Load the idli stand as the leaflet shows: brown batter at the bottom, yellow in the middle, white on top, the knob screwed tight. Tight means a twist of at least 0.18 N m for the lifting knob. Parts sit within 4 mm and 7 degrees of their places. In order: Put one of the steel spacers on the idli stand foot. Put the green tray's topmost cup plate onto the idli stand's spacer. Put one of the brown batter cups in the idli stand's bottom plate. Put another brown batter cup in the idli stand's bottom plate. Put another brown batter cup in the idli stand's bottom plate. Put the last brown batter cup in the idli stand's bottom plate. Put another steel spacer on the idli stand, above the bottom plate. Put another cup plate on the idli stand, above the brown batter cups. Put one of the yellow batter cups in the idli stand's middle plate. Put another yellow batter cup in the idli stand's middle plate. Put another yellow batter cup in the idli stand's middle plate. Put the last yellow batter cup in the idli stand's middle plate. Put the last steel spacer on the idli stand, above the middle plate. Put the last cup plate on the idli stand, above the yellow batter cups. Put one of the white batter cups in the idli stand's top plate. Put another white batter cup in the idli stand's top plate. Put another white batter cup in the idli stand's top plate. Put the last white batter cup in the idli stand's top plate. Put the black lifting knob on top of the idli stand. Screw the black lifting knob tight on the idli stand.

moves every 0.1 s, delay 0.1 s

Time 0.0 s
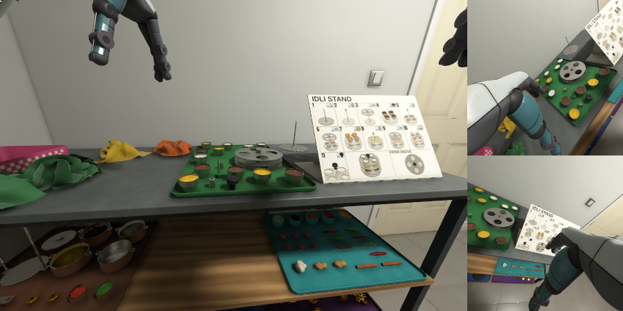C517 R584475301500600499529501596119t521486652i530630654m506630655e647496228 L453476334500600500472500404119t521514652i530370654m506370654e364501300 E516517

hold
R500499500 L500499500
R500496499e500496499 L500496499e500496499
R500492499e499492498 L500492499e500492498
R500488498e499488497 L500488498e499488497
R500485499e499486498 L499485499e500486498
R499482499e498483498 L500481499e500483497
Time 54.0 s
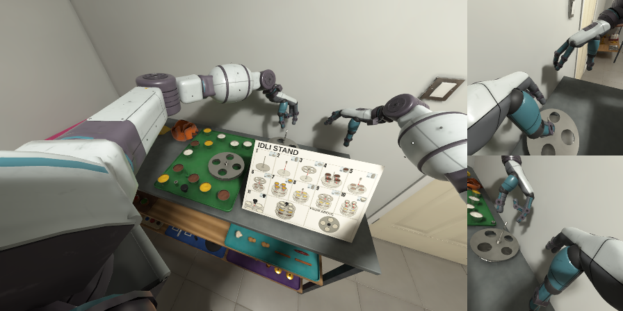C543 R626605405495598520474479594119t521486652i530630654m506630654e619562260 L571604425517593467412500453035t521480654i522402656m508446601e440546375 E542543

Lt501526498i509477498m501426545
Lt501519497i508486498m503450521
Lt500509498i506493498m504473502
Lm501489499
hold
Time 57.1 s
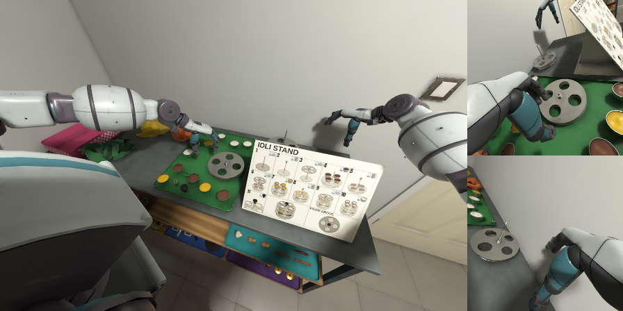C543 R626605405495598520474479594119t521486652i530630654m506630654e619563260 L463623393504600493410501456065t521485653i533399655m509399654e353534324 E542543

L443515482503501503500e477492458
L447512484503501502500e480493459
L451511485503501502500e483494462
L457514487502500502500e487497469
L466514490
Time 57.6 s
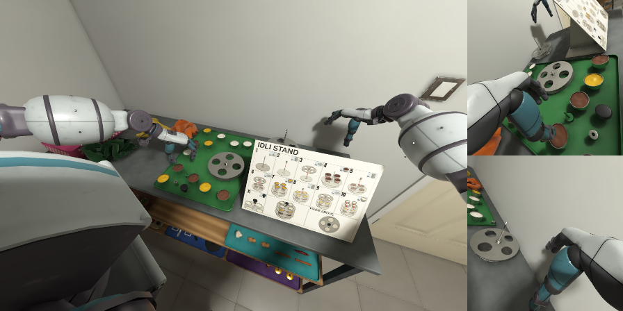C543 R625605405494598520474479594119t521486652i530630654m506630654e619562260 L436628385501600499410500457065t521485653i533399655m509399654e341529303 E542543

L479516494
L489516497500500501500
L497510500
hold
hold
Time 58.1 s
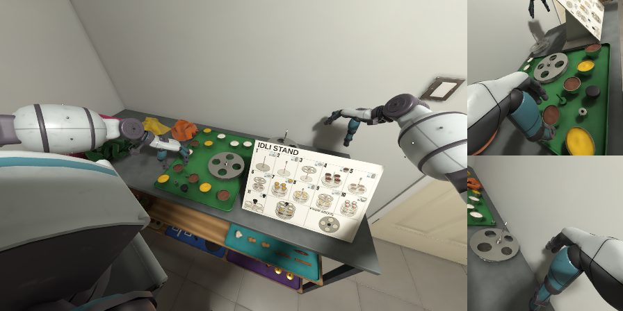C543 R625605405495598520474479594119t521486652i530630654m506630654e619562260 L428635383500600500410500457065t521485653i533399655m509399654e339530297 E542543

L499500499
hold
hold
hold
L501508500
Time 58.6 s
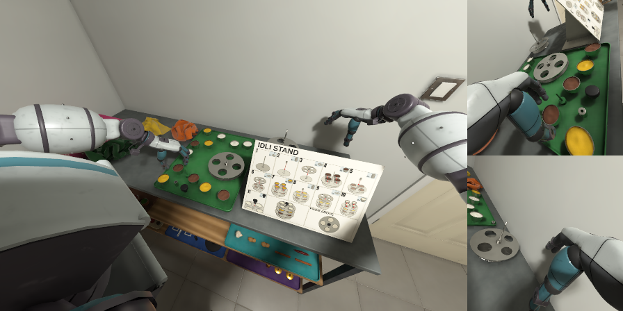C543 R625605405495598520474479594119t521486652i530630654m506630654e619562260 L428635383499600500410500457065t521485653i533399655m509399654e339530297 E542543

L501516500
L501519500
L500515501
L500508500
L500503500
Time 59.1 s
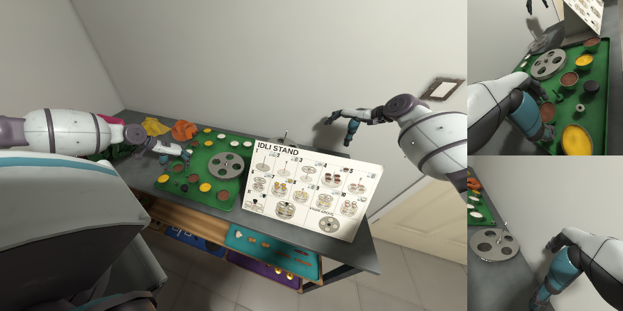C543 R625605405495598520474479594119t521486652i530630654m506630654e619562260 L428642383499600500410499457065t521485653i533399655m509399654e340531300 E542543

hold
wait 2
Lt500498500i500502500m500502500
Lt500494500i500505500m500505500
Lt500491500i500508500m500508500
Lt500489500i500510500m500510500
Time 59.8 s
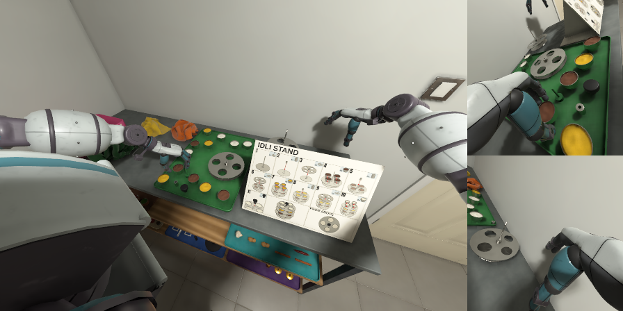C543 R625605405495598520474479594119t521486652i530630654m506630654e619562260 L428642383499600500410500457061t522483653i533401655m509401654e340531300 E542543

Lt500499500i500501500m500501500
Lt500494499i500502499m499502499
Lt501488498i499505499m499504499
Lt501484498i499508499m499506499
L500498500t501486498m500506499
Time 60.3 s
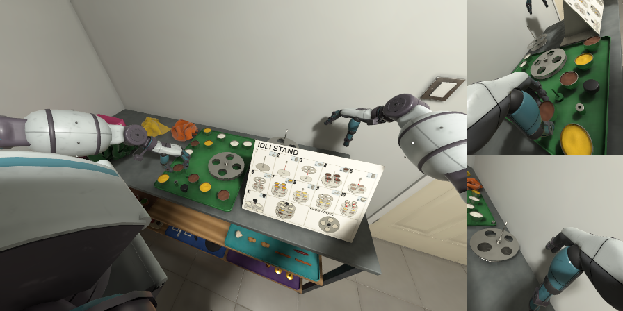C543 R625605405495598520474479594119t521486652i530630654m506630654e619562260 L428642383499600500410499457047t521475653i533406654m509408654e340531300 E542543

L500489500t501484497i499511498m500508498
L502479500m500509498
L510471502
L520468504m500508498e501498502
L535472509
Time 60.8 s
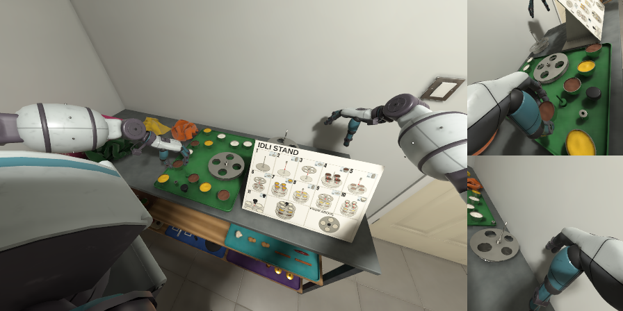C543 R626605405495598520474479594119t521486652i530630654m506630654e619562260 L430634383499600500410500457046t521475653i533407654m509409654e340529299 E542543

L546479513
L555486514
L556488515
L557488514e521510540
L556488514e522513539
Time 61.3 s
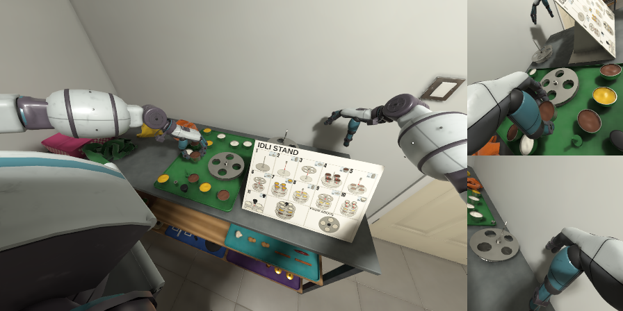C543 R625605405495598520474479594119t521486652i530630654m506630654e619562260 L454624389499600500410499457046t521475653i533407654m509409654e346529312 E542543

L557487514e527513541
L557487514
L557490513
L557487515
L557487514
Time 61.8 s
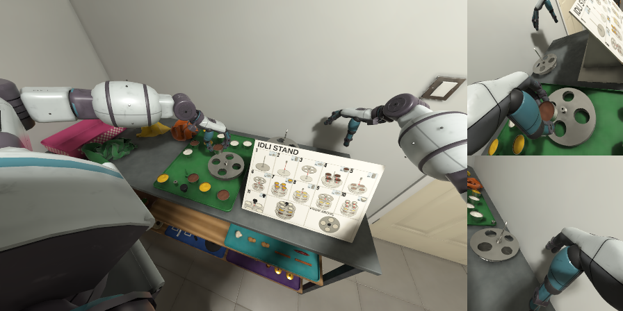C543 R625604405495598520474479594119t521486652i530630654m506630654e619562260 L483618396499600500410499457046t521475653i533407654m509409654e359535333 E542543

L556488514
L557488514
L556488515e542505534
L556489514
L557487514
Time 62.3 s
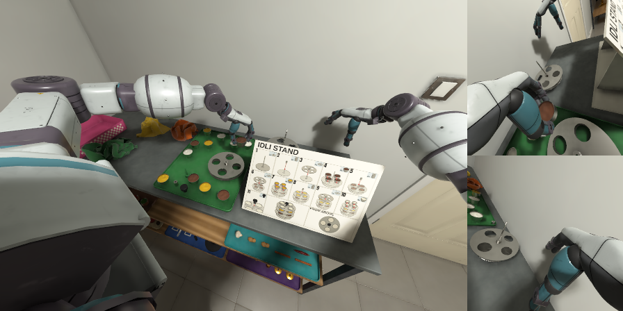C543 R625605405495598520474479594119t521486652i530630654m506630654e619562260 L511613403499600499410499457046t521475653i533407654m509409654e380541352 E542543

L557489513
L556489514
L556489514
L556489514
L557487514e553499519
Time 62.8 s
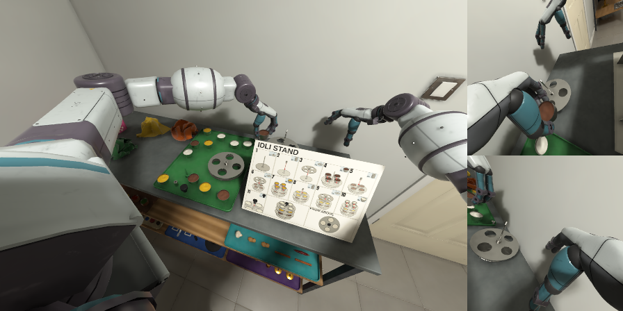C543 R625605405495598520474479594119t521486652i530630654m506630654e619562260 L536608410499600499410499457046t521475653i533407654m509409654e404543366 E542543

L557487514e553497516
L556488514e554497514
L556490514e555499511
L556492514e556500509
L555495514501500499500e555500506
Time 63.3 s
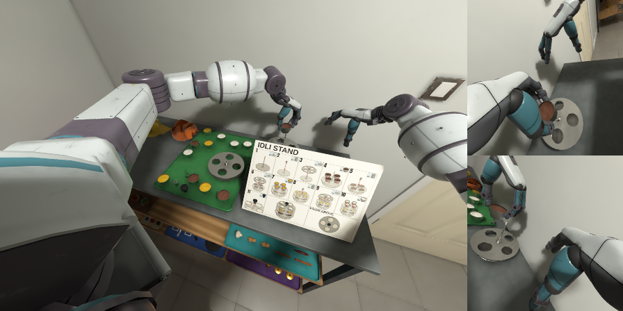C543 R625605405495598520474479594119t521486652i530630654m506630654e619562260 L568602418499600499410499457046t521475653i533407654m509409654e432543374 E542543

L544517511e546508503
L532536508e534516500
L515549505e519521498
L504550503e509522498
L498546502e502519498
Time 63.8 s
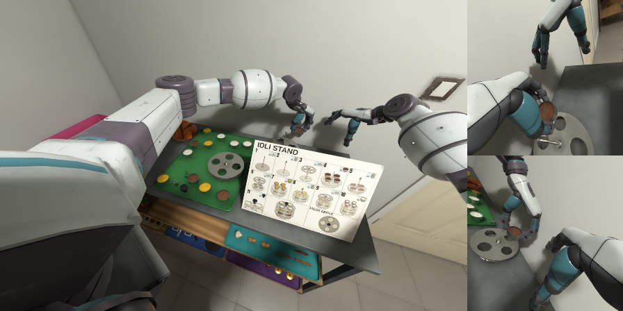C543 R625605405495598520474479594119t521486652i530630654m506630654e619562260 L585615422499600499410499457046t521475653i533408654m509409654e453547375 E542543

L498540499
L499529500
L500520500
L500511500
L499504500
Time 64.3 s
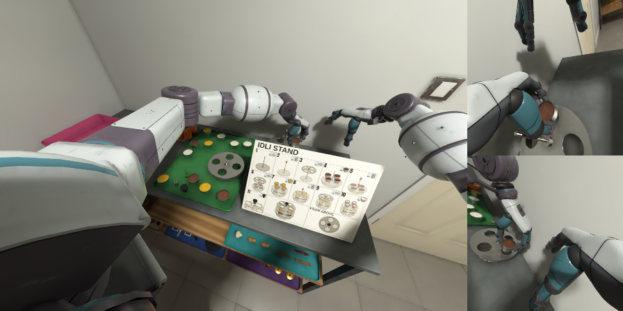C543 R625605405495598520474479594119t521486652i530630654m506630654e619562260 L585630422500600500410500457046t521475653i533408654m509409654e455555374 E542543

L499500500
hold
hold
hold
L500506501
L501511501
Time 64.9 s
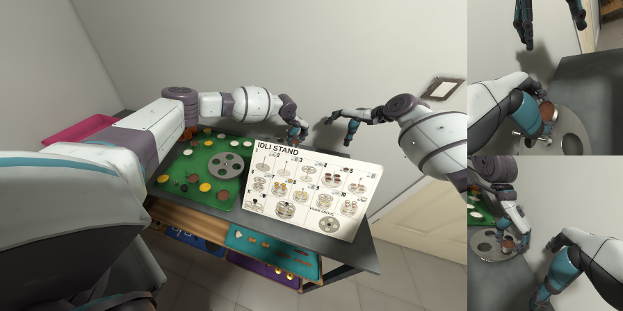C543 R625605405495598520474479594119t521486652i530630654m506630654e619562260 L585631422500600500410500457046t521475653i533408654m509409654e455555374 E542543

L501516501
L501514501
R500500500 L500514500
L500513499
L501509499501500503500
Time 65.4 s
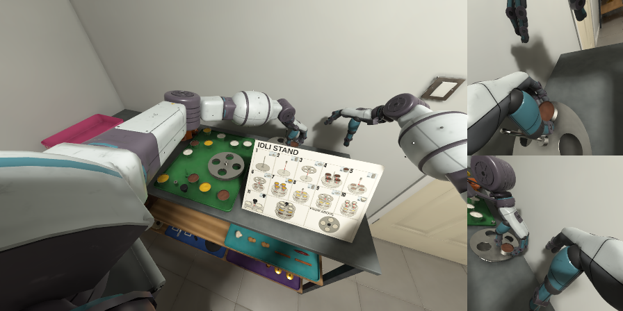C543 R625605405495598520474479594119t521486652i530630654m506630654e619562260 L585637422500600500410500457046t521475653i533408654m509409654e456559373 E542543

L502504500501500505500
L502503500501500505500e512494500
L502503500500500504500
L501503500
hold
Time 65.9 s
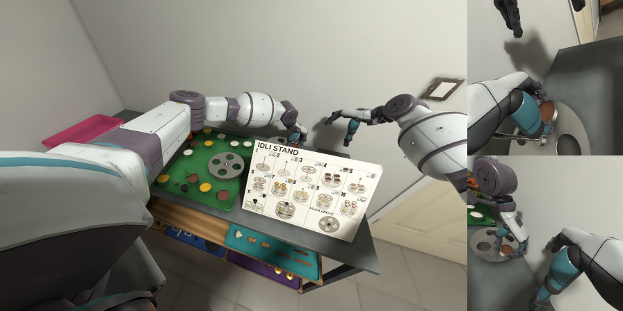C543 R626605405495598520474479594119t521486652i530630654m506630654e619562260 L585640422494600501410495457046t521475653i533408654m509409654e461558373 E542543

hold
hold
hold
Lt501491499i500504500m500503499
Lt500499500i500501500m500501500
Lt500501500i500499500m500499500
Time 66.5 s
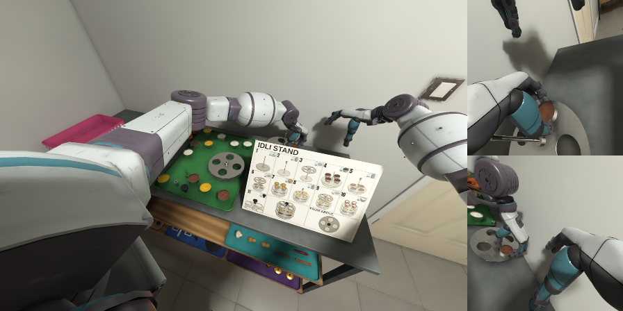C543 R625605405495598520474479594119t521486652i530630654m506630654e619562260 L586640422493600501410494457046t521475653i534408654m509410654e461558373 E542543

Lt500501500
Lt500501500i500499500m500499500
Lt500501500i500498500m500498500
Lt500505500i500494500m500494500
Lt501510500i500490500m500489500
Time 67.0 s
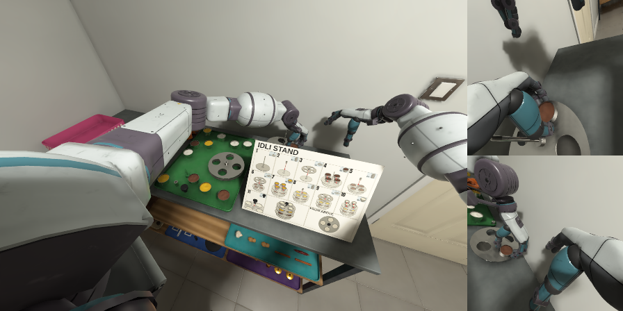C543 R625605405495598520474479594119t521486652i530630654m506630654e619562260 L586640422493600501410494457049t521477653i534406654m509408654e461558373 E542543

Lt501511500i500489500m500489500
Lt501511500i500496500m500491501
Li500501500m501494501
hold
Lt500499501i500501501
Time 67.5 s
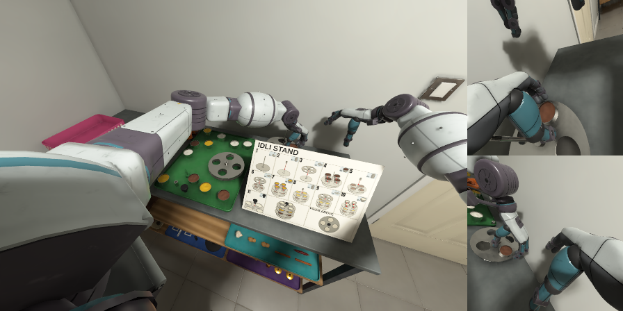C543 R625605405495598520474479594119t521486652i530630654m506630654e619562260 L586640422493600501410494457071t521488653i534396654m509396654e461558373 E542543

L499500500t500492500i500502500m500502500
L499491500t500486500i500504500m500505500
L500475501t501481498i499507499m499509499
L501457501t500503500i500499500m500502500
L500447500e494475504
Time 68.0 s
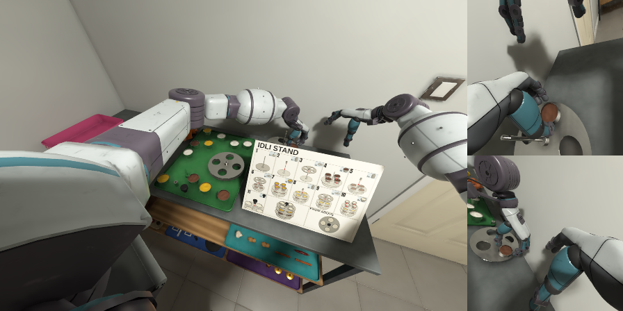C543 R625605405495598520474479594119t521486652i530630654m506630654e619562260 L585634422493600501410494457051t522474652i533403654m509401654e460557373 E542543

L499445499e494473504
L500442499e495474503
L494446500500499500500e491477503
L484450501500498500500e481478502
L467466503499497500500e468485501
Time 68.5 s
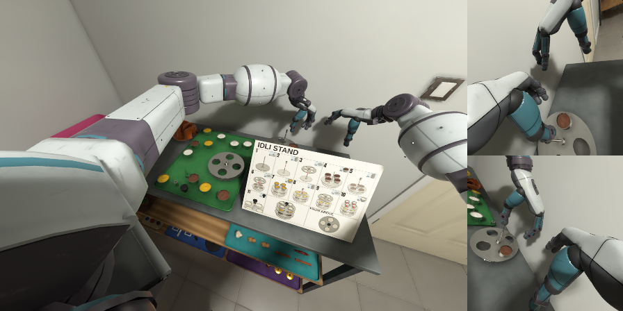C543 R625605405495598520474479594119t521486652i530630654m506630654e619562260 L584606422493600502410495456066t521485653i534399654m509399654e456544375 E542543

L454485503499497500500e456493499
L445503504499497499500e448500497
L442513504500497499500
L443513505500497499500
L444513504499496500500
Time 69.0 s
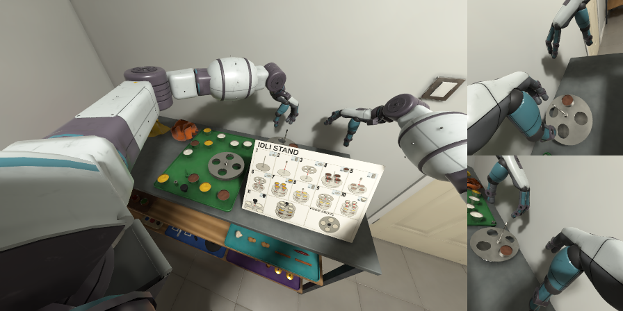C543 R625605405495598520474479594119t521486652i530630654m506630654e619562260 L560602424495600502413496451066t522485653i534399654m509399654e434541374 E542543

L444513504499496500500
L444513504499496500500e453500486
L443513504499496499500e453498484
L443513504499496499500
L443515504500496500500
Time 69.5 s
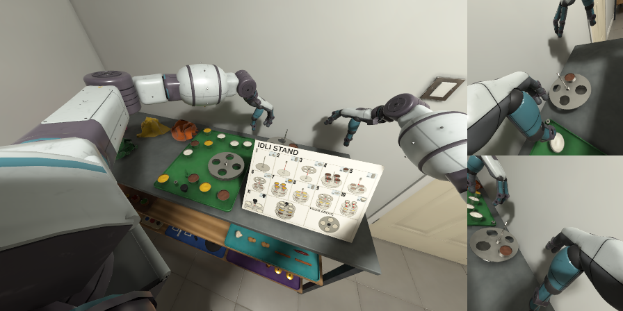C543 R625605405495598520474479594119t521486652i530630654m506630654e619562260 L535608426496600501416497446066t522485653i534399654m509399654e409542368 E542543

L444513504500496500500
L444512504500496499500
L443513504499495499500
L443513504499495500500
L444513504499496500500
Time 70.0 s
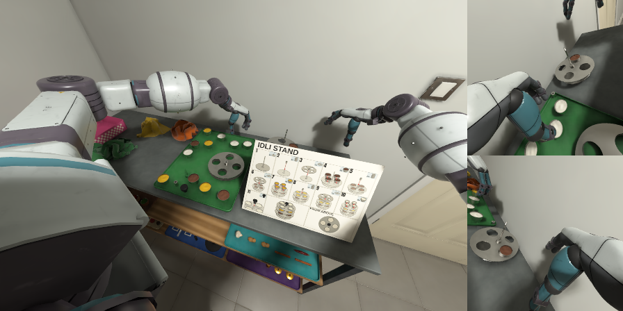C543 R625605405495598520474479594119t521486652i530630654m506630654e619562260 L506615428497600501420498440066t522485653i534399654m509399654e388542357 E542543

L444513504500496499500
L444513504500496499500
L443513504500496499500
L443513504500496500500
L443513504500496500500
